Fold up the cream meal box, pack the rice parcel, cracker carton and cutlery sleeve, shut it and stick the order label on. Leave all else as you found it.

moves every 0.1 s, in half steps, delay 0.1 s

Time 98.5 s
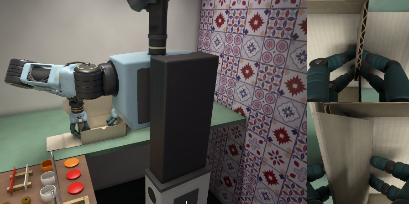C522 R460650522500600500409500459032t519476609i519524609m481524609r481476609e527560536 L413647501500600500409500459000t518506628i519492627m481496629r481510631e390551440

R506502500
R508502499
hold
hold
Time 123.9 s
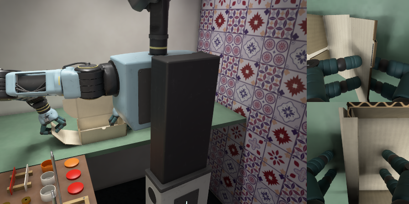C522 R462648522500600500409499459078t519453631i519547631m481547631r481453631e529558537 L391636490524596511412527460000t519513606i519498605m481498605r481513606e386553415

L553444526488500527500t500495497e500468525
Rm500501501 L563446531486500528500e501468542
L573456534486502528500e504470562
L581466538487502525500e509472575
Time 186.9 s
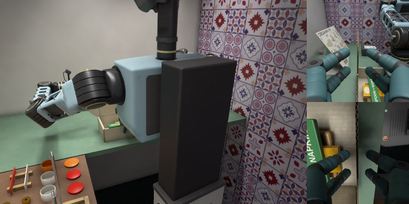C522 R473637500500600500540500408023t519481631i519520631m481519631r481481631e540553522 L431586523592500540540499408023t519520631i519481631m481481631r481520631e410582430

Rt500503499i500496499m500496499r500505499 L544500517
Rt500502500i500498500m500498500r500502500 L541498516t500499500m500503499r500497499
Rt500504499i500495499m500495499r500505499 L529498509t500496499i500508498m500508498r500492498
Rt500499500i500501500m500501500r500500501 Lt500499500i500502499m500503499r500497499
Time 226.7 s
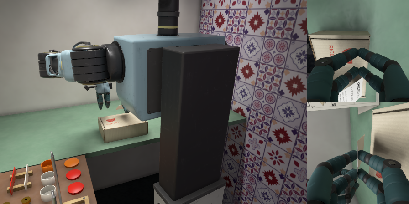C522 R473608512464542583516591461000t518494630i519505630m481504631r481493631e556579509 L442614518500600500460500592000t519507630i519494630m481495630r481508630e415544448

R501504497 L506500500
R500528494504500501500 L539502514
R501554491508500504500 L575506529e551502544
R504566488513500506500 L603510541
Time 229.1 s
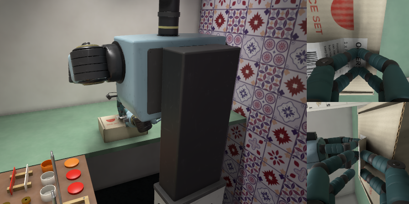C522 R474623508463529588511596473016t518483631i519515631m481516631r481484631e554585502 L466629526499600501461499592000t519505630i519495631m481496630r481507630e436553459

Ri500503500m500509499
R500500500
Rm500502500
Rm500500501
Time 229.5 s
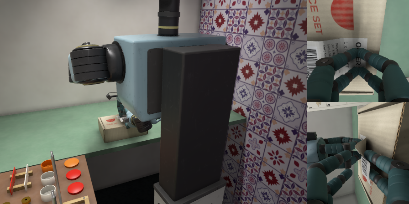C522 R474623508463529588511596473020t518482631i519518631m481524630r481482631e554585502 L466629526499600501461499592000t519505630i519495631m481496630r481507630e436553459

Rm500498501
Rm500497501
Rm500496500
Rm500496500
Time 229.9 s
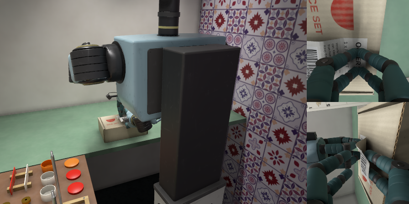C522 R474623508463529588511596473020t518482631i519518631m481521631r481482631e554585502 L466629526499600501461499592000t519505630i519495631m481496630r481507630e436553459

hold
Rm500497500
R501500502
R499502503
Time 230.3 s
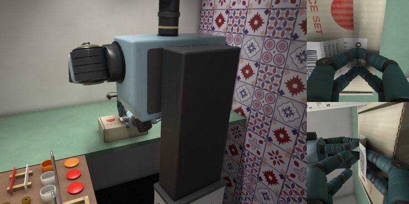C522 R474623508463529588511596473020t518482631i519518631m481518631r481482631e554585502 L466629526499600501461499592000t519505630i519495631m481496630r481507630e436553459

hold
hold
hold
R501498497
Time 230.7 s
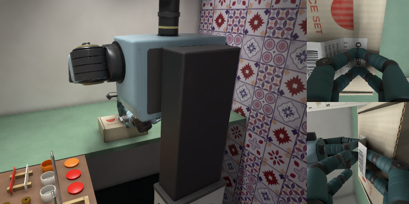C522 R474623509463529588511596473020t518482631i519518631m481517631r481482631e554585502 L466629526499600501461499592000t519505630i519495631m481496630r481507630e436553459

R503496495497500499500
R504498492
R504500492
R504500492m500500501
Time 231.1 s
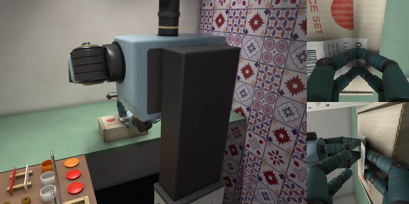C522 R475623507463530588512595472020t518482631i519518631m481518631r481482631e554585502 L466629526499600501461499592000t519505630i519495631m481496630r481507630e436553459

R504500492
R504500492
R503500490
R503498490m500499499
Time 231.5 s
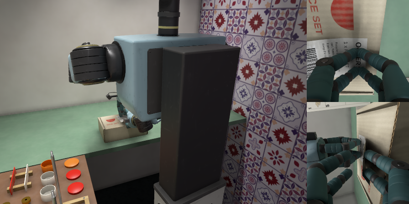C522 R475623507463530588512595472020t518482631i519518631m481520633r481482631e555585502 L466629526499600501461499592000t519505630i519495631m481496630r481507630e436553459

R502498489
R502498489m500497498
R504498486
R504498486m500495497
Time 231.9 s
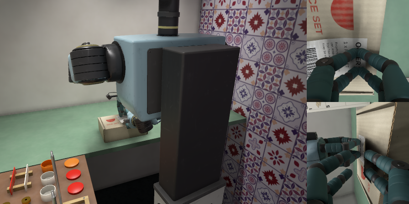C522 R476623506463530588512595472020t518482631i519518631m481521633r481482631e554586501 L466629526499600500461499592000t519505630i519494631m481496630r481507630e436553459

R505498484
R505498484
R504498488m500497499
R501502496m500500501
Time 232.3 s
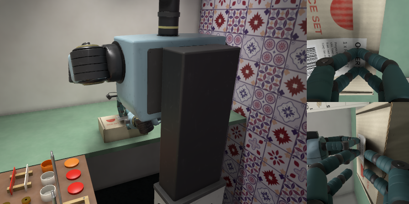C522 R476623503463530588512595472020t518482631i519518631m481517630r481482631e554586501 L466629526499600501461499592000t519505630i519495631m481496630r481507630e436553459

R499502498m500501501
hold
hold
R509488489488500496500t500493500i500506500m500507500r500493500 L501500497r500485493
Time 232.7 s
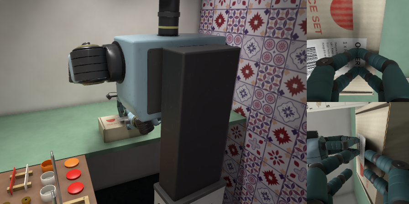C522 R476623503463531588512595472020t518482631i519518631m481518631r481482631e554586501 L466629526499600501461499592000t519505630i519495631m481496630r481507630e436553459

R520476478478500491500t500481500i500518500m500519500r500481500 L501486496t500494497i500511494m500510495r500490495
R540462476473500488500t500481500i500519500m500519500r500481500 L502476489t500503499i500500498m500499499r500499499
R560456478470500487500 L508468480t500508500i500493500m500491500r500506500e477478495
R583462491460500482500 L514476468t500508501i500492501m500491501r500507501
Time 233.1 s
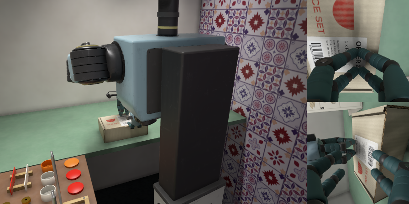C522 R482618499465546581518589457056t518463631i519535631m481535631r481465631e560585503 L467626525500600500461500592000t519509630i519493630m481493630r481508630e433551459

R597474512450502477500 L518490460i500493501m500493501
R590490554447502476500e614438544 L515508463
R577504590447502476500 L510520473r500501500
R568508612447502476500 L506526485
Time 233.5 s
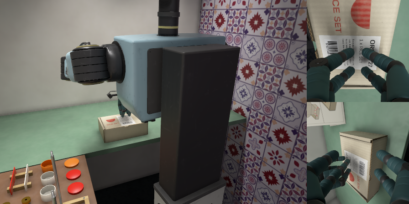C522 R499616507474574562529567432060t518462631i519538631m481538631r481462631e579575510 L469626519500600501461499592012t519514631i519486631m481487631r481514631e429550457

R567506617443500475500 L503526490
R567502617441500476500 L502522493
R560500608444502479500 L501516496
R540498573462502488500 L501514496
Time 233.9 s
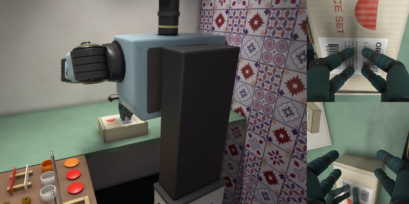C522 R511618527487594532537534414060t518462631i519538631m481538631r481462631e594560514 L470629518499600501461499592012t519514631i519486631m481486631r481514631e430552457

R519498536 L499512496
R505500509495500497500 L501500496
L501486491
L507476477
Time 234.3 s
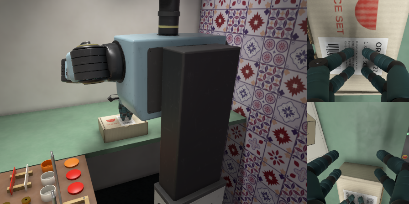C522 R513618532489597524538526411060t518462631i519538631m481538631r481462631e595558514 L470629518500600500461499592012t519514631i519486631m481486631r481514631e429552457

L514472461
L519488449
L519508451
R499498496 L514526466
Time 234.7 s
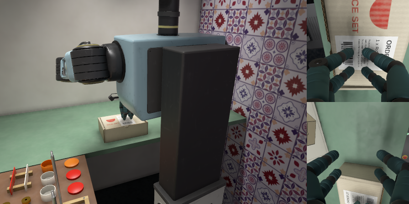C522 R513618532489596524538526411060t518462631i519538631m481538631r481462631e595558514 L473626511500600501461499592012t519514631i519486631m481486631r481514631e425551454

L507534483
L502526493
hold
L500512494
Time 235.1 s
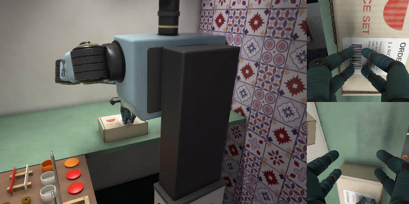C522 R513618531489596524538526411060t518462631i519538631m481538631r481462631e595558514 L474629509499600501461499592012t519514631i519486631m481486631r481514631e425552454

hold
hold
L498498494t499514500i500488500m500486500r500514501
L500480494t499524500i500481500m500475499r500524500
L499460498t500526499r500526499
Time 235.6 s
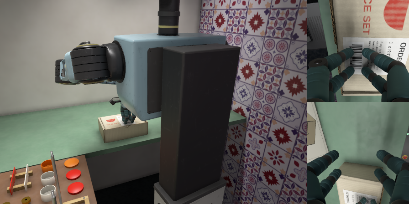C522 R513618532489596524538526411060t518462631i519538631m481538631r481462631e595558514 L474629509500600501461499592024t518521631i519480631m481480631r481519631e425552454

L492446496t500510499m500490499r500513499e485468499
L459452484t500499500m500499500r500501500
L420468470t500495501
L392478463
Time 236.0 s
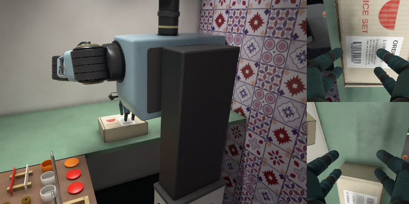C522 R514618532489596524538526411060t518462631i519538631m481538631r481462631e595558514 L470621508500600501461499592052t518536631i519467631m481465631r481536631e418547450

L383482461m500501500r500498500
L381484460
L383484459
L385484461e451480430
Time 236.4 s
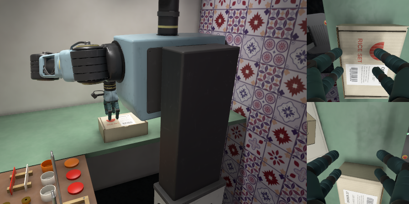C522 R513618532489596524538526411060t518462631i519538631m481538631r481462631e595558514 L449618501500600501461499592050t518533631i519467631m481466631r481534631e406544437

L385482461e457478430
L385482461e465482434
L392484461e470482436
L425490473e482488460
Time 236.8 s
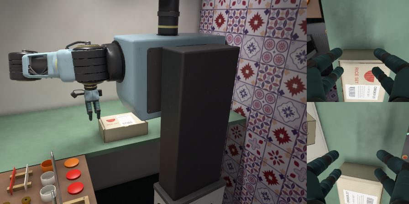C522 R513618532489596524538526411060t518462631i519538631m481538631r481462631e595558514 L428615494500600501461500592050t518533631i519467631m481466631r481534631e399541424

Le493498479
hold
L502498499
hold
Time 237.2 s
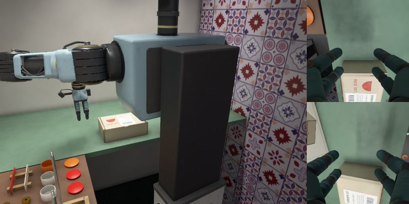C522 R513618532490596524538526411060t518462631i519538631m481538631r481462631e595558514 L421614492500600500461500592050t518533631i519467631m481466631r481534631e398540421

hold
hold
hold
hold
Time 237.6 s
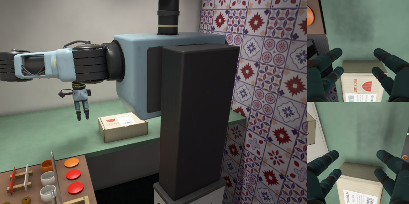C522 R513618531489596524538526411060t518462631i519538631m481538631r481462631e595558514 L421614492500600500461500592050t518533631i519467631m481466631r481534631e398540421

hold
hold
hold
hold
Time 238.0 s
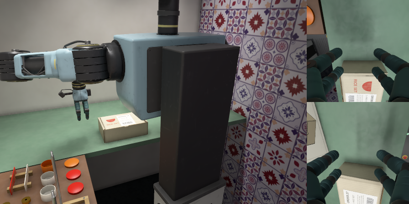C522 R513618532489596524538526411060t518462631i519538631m481538631r481462631e595558514 L421614492500600500461500592050t518533631i519467631m481466631r481534631e398540421

done
